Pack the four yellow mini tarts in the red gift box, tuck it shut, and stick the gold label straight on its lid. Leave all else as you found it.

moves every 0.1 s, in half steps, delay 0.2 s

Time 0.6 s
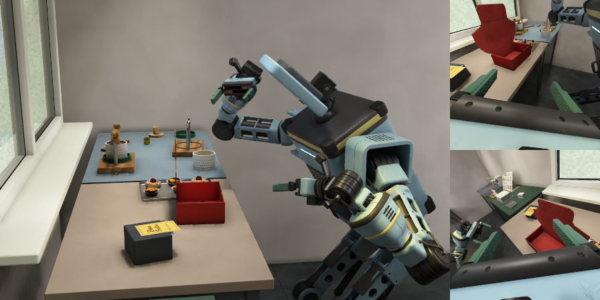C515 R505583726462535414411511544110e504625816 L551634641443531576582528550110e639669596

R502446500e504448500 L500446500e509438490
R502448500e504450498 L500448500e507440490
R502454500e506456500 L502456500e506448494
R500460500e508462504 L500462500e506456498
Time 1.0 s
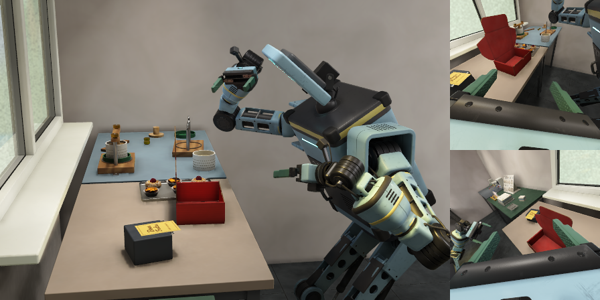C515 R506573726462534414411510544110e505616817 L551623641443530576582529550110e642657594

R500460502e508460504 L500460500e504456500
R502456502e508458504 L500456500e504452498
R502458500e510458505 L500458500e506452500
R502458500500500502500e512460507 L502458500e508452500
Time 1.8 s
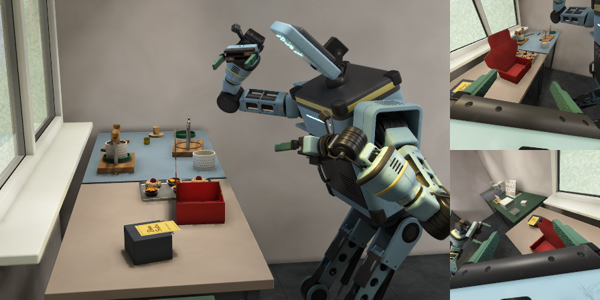C515 R506553726461534414411509544110e509596818 L551604641442530576581530550110e644635593

R500460500e520460509 L500458500e510448503
R500460500e524460509 L500460500e510446503
R498462500e525460511 L500462500e512446503
R496470500e527466513 L498470500500500498500e512450505
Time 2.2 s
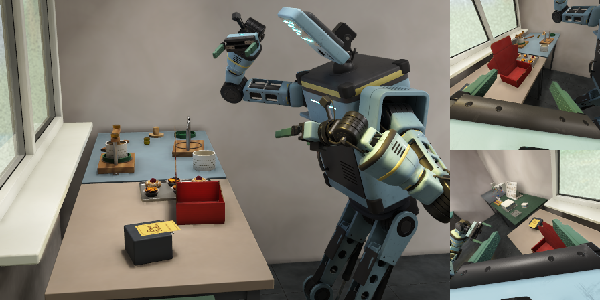C515 R507544726461534414411509544110e512587819 L551595641442530576581530550110e646623593

R494484498500500498500e527478511 L498484500e512458505
R492498498500500496500e518490507 L496496498500500496500e510474503
R490508497 L496506498e504490498
Le502496496
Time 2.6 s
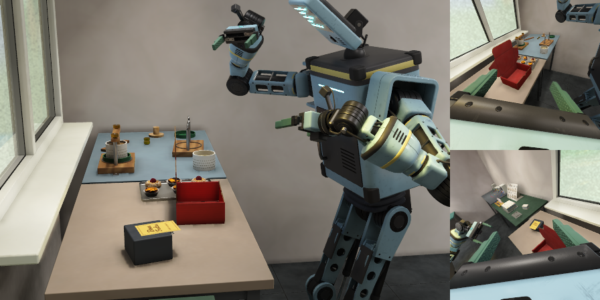C515 R506538726462534414411510544110e518579822 L551589641443531576582529550110e648613594

hold
L502492500500500502500
hold
B503501495
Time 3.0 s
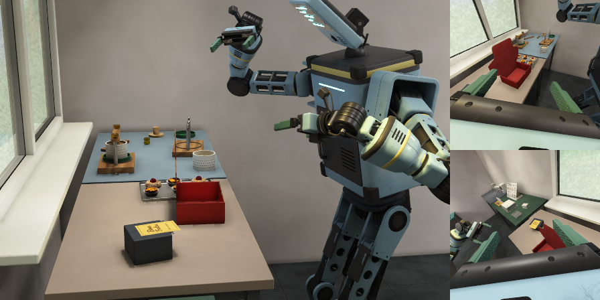C515 R505540726462535414411511544110e519580822 L551590641443531576582527550110e649611594

B510504483
B521509465
B530512450
B536514440
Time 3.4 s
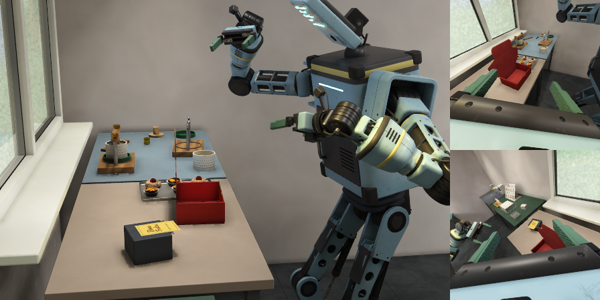C515 R503539729459534415412511547110e519580823 L546590642446531578584528547110e644611592

B537514438
B534513442
R505498503500500500500 B528511453
R505498503 B518507469
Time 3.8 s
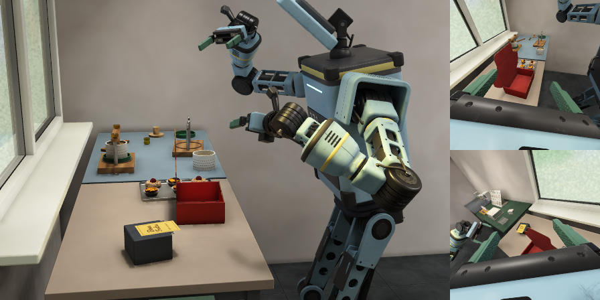C515 R489540739443535425423511563110e526580830 L514590646462531587591527530110e599611578

B507503487
hold
hold
hold
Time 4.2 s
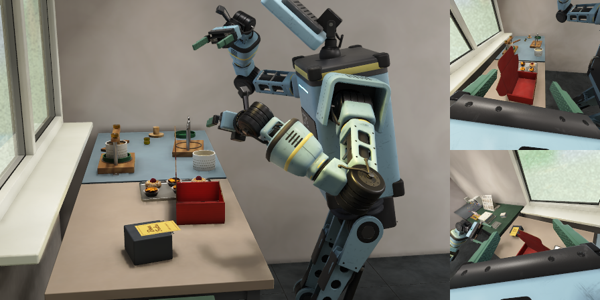C515 R486540744439535429427511568110e528580832 L505590649468531589593527524110e586611576

hold
hold
hold
hold
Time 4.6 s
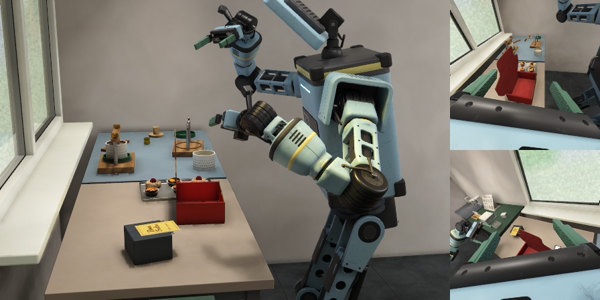C515 R487540744439535429427511568110e528580832 L506590649467531589593527525110e587611576

hold
L500500500
E502499
R500500500 L500500500 E517495
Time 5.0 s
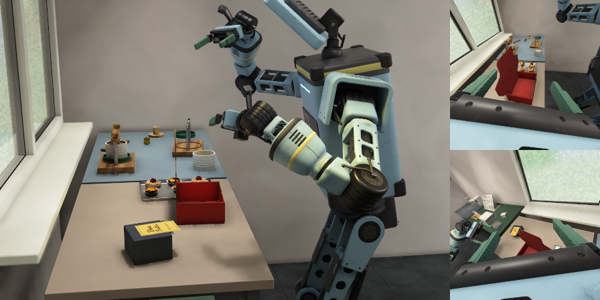C515 R487539744439535429427511568110e528580832 L507590649467531589593528525110e587611576

E541488
E559483
E557484
hold
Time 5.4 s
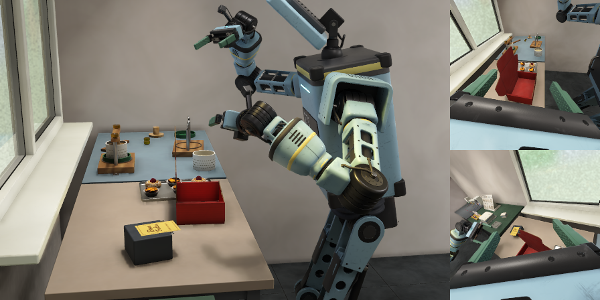C515 R487539744439535429427511568110e528580832 L507590649467531589593528525110e587611576

hold
hold
hold
hold
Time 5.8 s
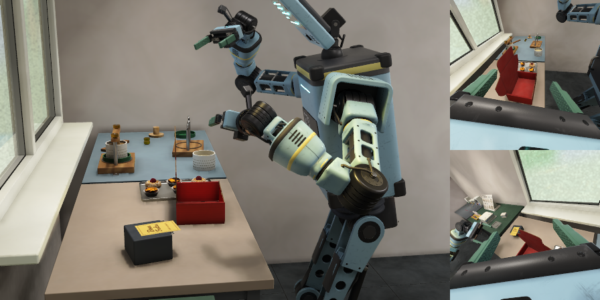C515 R487539744439535429427511568110e528580832 L507590649467531589593528525110e587611576

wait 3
L498500500
L494500498498498504500
L488502496496496508500
L482502496494494510500
L476502495492492514500
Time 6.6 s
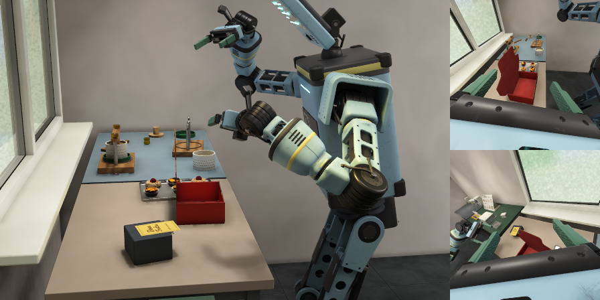C515 R487539744439535429427511568110e528580832 L506590649466531589592530525110e587611576

L472502493490492518500
L470504489489490522500
L464502487487490524500
L460500485483488528500
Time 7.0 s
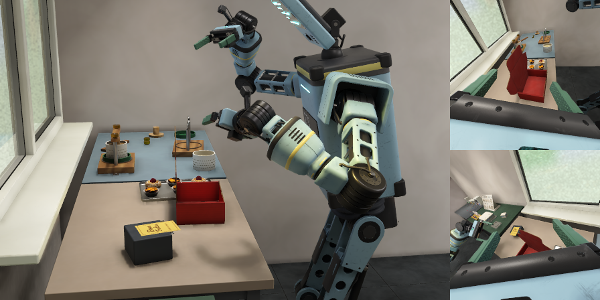C515 R487539744439535429427511568110e528580832 L499591647456532584585544528110e586611576

L456498483481486532500e496490496
L454496481479486534500
L454490479475486537500
L453484477473486541500
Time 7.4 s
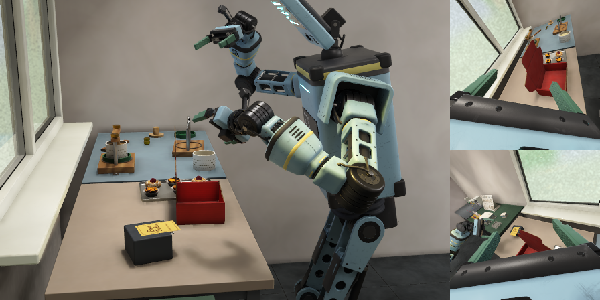C515 R487540744439535429427511568110e528580832 L490591643441532574570566528110e585610576

L453482475471486543500e494494500
L455478475467486547500e496490498
L457470475463486549500e494492498
L461466477461486551500e492494498
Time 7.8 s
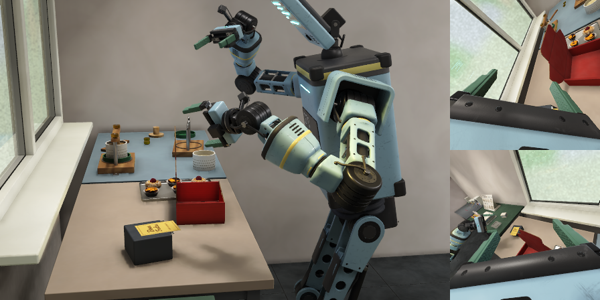C515 R487539744439535429427511567110e528580832 L481587639427526563546587518110e583609576

L463456477459488555500e492494498
L468452481455488557500e492494498
L476448487453488559500e492492500
L484446494451488559500e492494500
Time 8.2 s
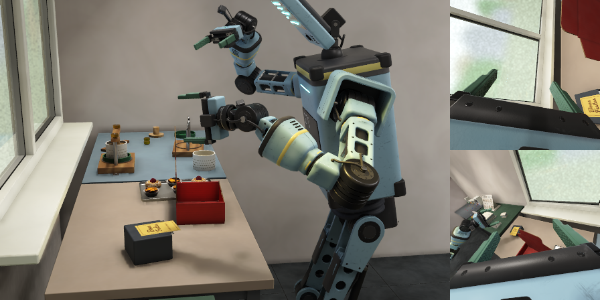C515 R487539744439535429427511568110e528580832 L472578633413508548501599486110e581607575

L492440500447490561500e492494500
L498444508445490561500e490494500
L506442514443492563500e492492498
L515448524440492565500e492492498
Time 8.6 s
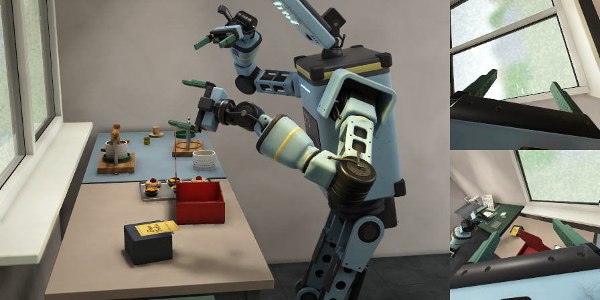C515 R487539744439535429427511568110e528580832 L470567633411488543466582453110e580606575

L523450533438494567500e492492500
L529460543436494565500e492494500
L533468549436494565500
L537484555434498564500
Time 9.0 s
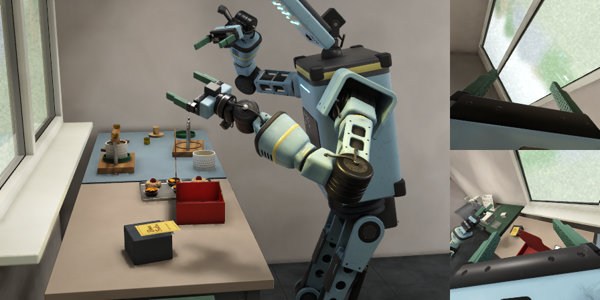C515 R487539744439534429427511567110e528579832 L474554640421465551441520422110e578603575

L543492557432500564500
L545506559434500564500
L545520561434500564500e492494500
L543534559435502562500e492494500
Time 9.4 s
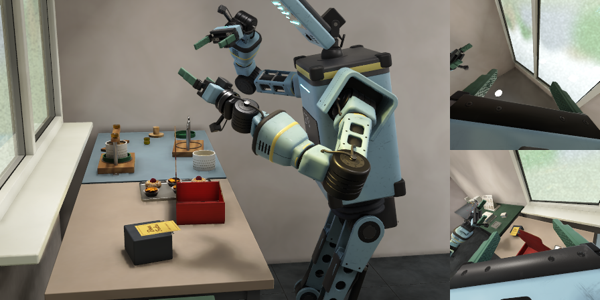C515 R487539744439535429427511568110e528580832 L482553651437461567446460426110e576601574

L539546553433504560500e494490498
L537556547433506558500e496490498
L533566541435508554500
L527574533437510553500
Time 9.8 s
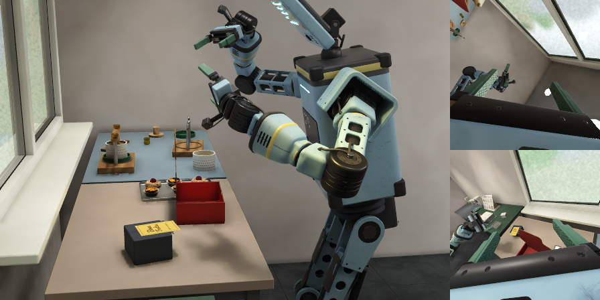C515 R487539744439535429427511568110e528580832 L491561664455474586476411461110e575600574

L521580525437510551500
L518582512439510549500
L512582502439512545500e496496500
L508582494441514541500
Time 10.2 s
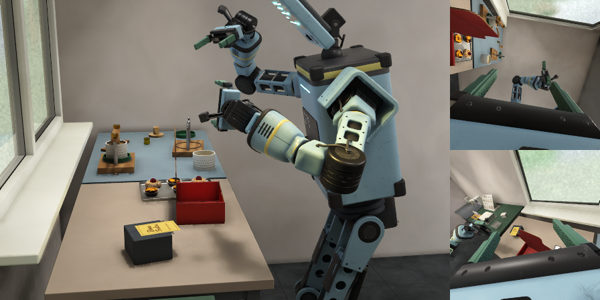C515 R487539744439535429427511568110e528580832 L496577670467503594514401508110e574597574

L502580488443514539500
L498578480445512537500
L497572472447512533500
L495564468449512529500
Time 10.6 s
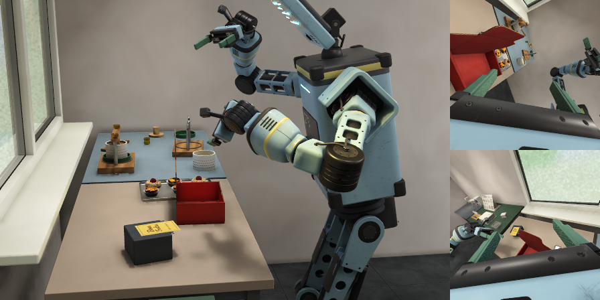C515 R487539744439535429427511568110e528580832 L498595668470534589545423544110e573596574

L491558466451512525500
L491552462455512521500
L491546462460510519500
L489540462462508517500
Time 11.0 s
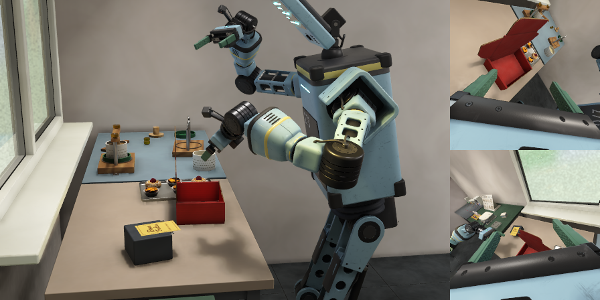C515 R487539744439535429427511568110e528580832 L497609661468559575564455562110e572594573

L491534462466508515500
L491528466470508511500
L491524468474506509500
L493518472478504509500
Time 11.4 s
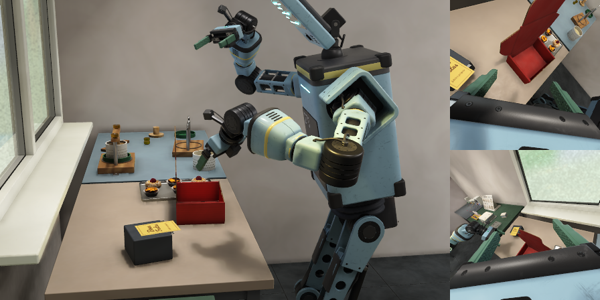C515 R487539744439535429427511568110e528580832 L495617653465573559572481566110e572593573

L495514476480504508500
L496510482484504504500
L496508488490502502500
L496504492494500502500
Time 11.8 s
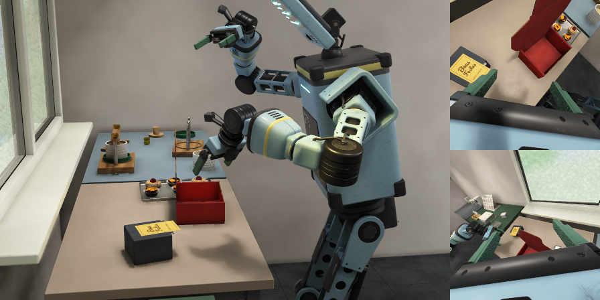C515 R487539744439535429427511568110e528580832 L493621647462580547576497565110e572593573

L498502496
hold
hold
R492514500502500500460 L502500500500500500460
R482532498504500498500 L502500500500500500460
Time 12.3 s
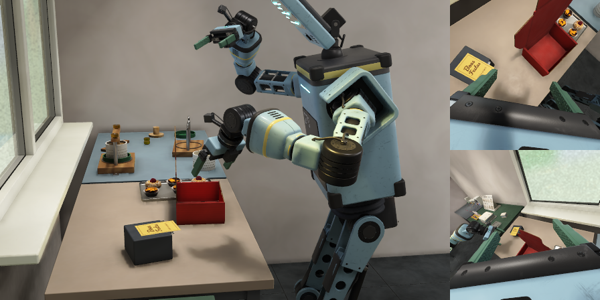C515 R487539744439535429427511568110e528580832 L493622645462581544576500565110e572593573

R468554495504498496500 L500500500500500500460
R456572495506498496500 L500500500500500500460
R450584497508498494500 L500500500500500500464
R448588495508498494500
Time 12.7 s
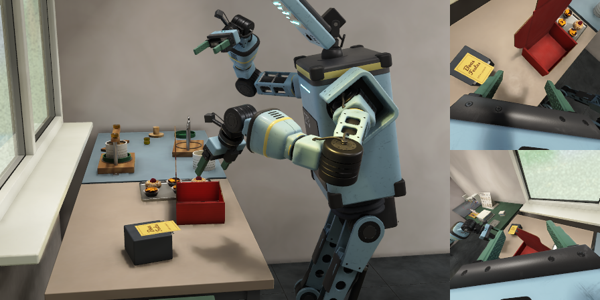C515 R482548743440538429427510567071e529586832 L493622645462581544576500565073e572593573

R446588493508498494500
R446590495510498496500
R448588495510498496500
R448590495508498494500
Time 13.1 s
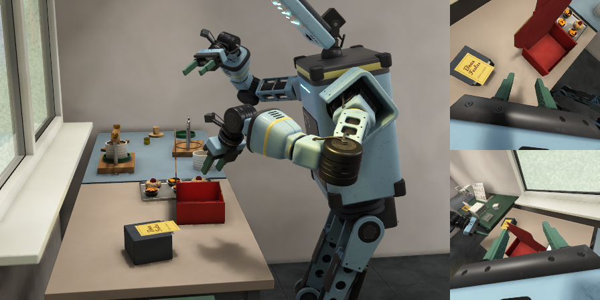C515 R470567742443545431426509567070e529595831 L493622645462581544576500565044e572592573

R448590495508498494500
R446588495508498494500
R446588493508498494500
R448588495510500496500
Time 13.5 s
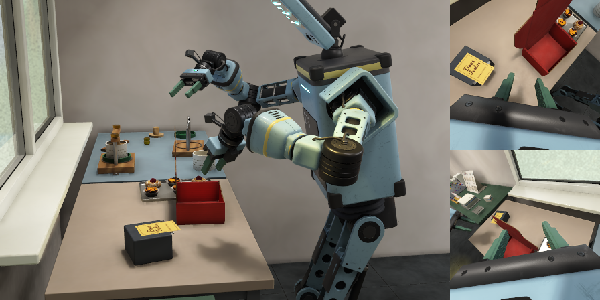C515 R459587741447551433425507566070e529602827 L493622645462581544576500565044e572592573

R448590495510500496500
R448588495508498496500
R448590495508498494500
R448588495510498494500
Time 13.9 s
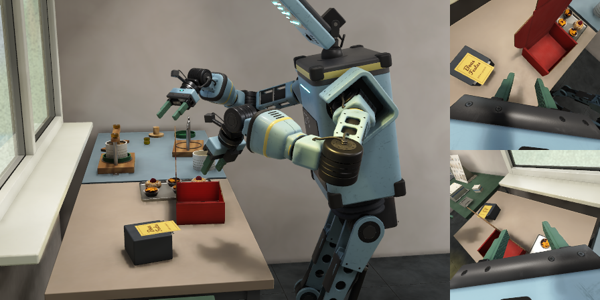C515 R448607739449558436424506565070e527607821 L493622645462581544576500565044e572592573

R450590495510498494500
R454592497512498494500
R466598499518498490500
R480598502522496489500
